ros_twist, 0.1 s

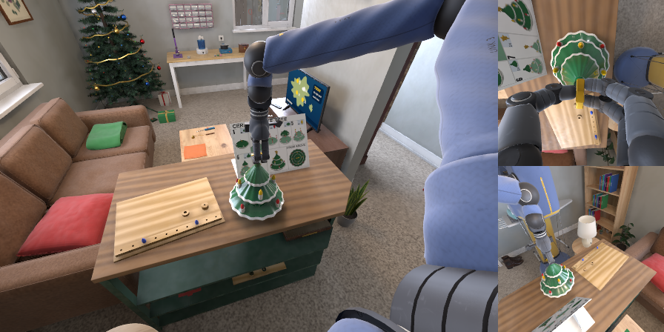R 713 -314 283, 0 0 -100, -97 23 0, 7, tips 0 -17 159, 15 13 160, -15 13 160. Camera 135 -39 785, 70 -29 -65, -38 -92 0

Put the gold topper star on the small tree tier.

twist: {linear: {x: -0.001, y: 0.003, z: -0.001}, angular: {x: 0.00, y: 0.00, z: 0.00}}
gripper: {position: 0.005}
thumb: {thumb_x: 0.000, thumb_y: -0.025, thumb_z: 0.010}
index: {index_x: 0.000, index_y: 0.025, index_z: 0.010}
middle: {middle_x: 0.000, middle_y: 0.025, middle_z: 0.010}
